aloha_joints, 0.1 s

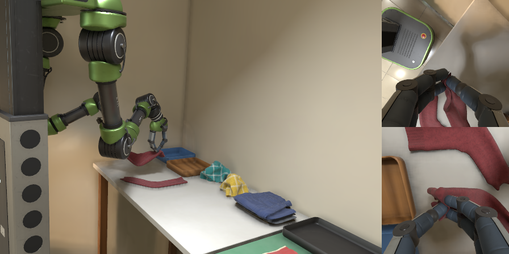R joints -34 11 106 -27 -87 -141, 511 6 936, 0 0 -100, -98 19 0, 0, tips 0 -6 146, 12 7 148, -12 7 148. L joints -23 -21 138 -27 -87 -142, 354 161 934, 0 0 -100, 93 36 0, 0, tips 0 10 146, 12 -5 147, -12 -5 148. Torso joints 655. Base. Camera -501 -1237 1376, 69 70 -20, 72 -69 6
[-0.397, -0.360, 2.412, -0.466, -1.515, -2.477, 0.00, 0.000, 0.010, 0.146, 0.012, -0.005, 0.147, -0.012, -0.005, 0.148, -0.587, 0.197, 1.850, -0.466, -1.511, -2.468, 0.00, 0.000, -0.006, 0.146, 0.012, 0.007, 0.148, -0.012, 0.007, 0.148, 0.655, 0.000, 0.000, 0.000]

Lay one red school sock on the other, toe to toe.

[-0.544, -0.335, 2.406, -0.533, -1.595, -2.371, 0.00, 0.000, -0.002, 0.142, 0.012, 0.004, 0.144, -0.012, 0.005, 0.144, -0.534, 0.139, 1.936, -0.438, -1.518, -2.525, 0.00, 0.000, 0.006, 0.141, 0.012, -0.002, 0.143, -0.012, -0.003, 0.144, 0.655, 0.000, 0.000, 0.000]
